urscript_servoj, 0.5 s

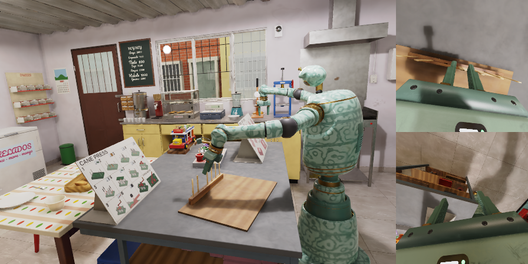R joints 114 44 -98 60 140 -121 95, 592 -392 1077, 0 0 -100, -62 -78 0, 69. L joints 103 91 -99 65 122 -74 -1, 427 719 973, 42 5 -91, 13 -99 1, 27. Torso joints 304. Base. Camera -239 1610 1413, 60 -77 -21, -79 -61 -7
servoj([1.9849, 0.7721, -1.7104, 1.0388, 2.4392, -2.1121, 1.6617]) # right
rq_move(94) # right
servoj([1.8048, 1.5932, -1.7264, 1.1286, 2.1262, -1.2943, -0.0204]) # left
rq_move(193) # left
set_torso([0.304])
set_base([0.000, 0.000, 0.0000])

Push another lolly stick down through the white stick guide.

servoj([1.8003, 1.5934, -1.7296, 1.1304, 2.1265, -1.2855, -0.0238]) # left
rq_move(249) # left
set_base([0.000, 0.000, -0.0003])
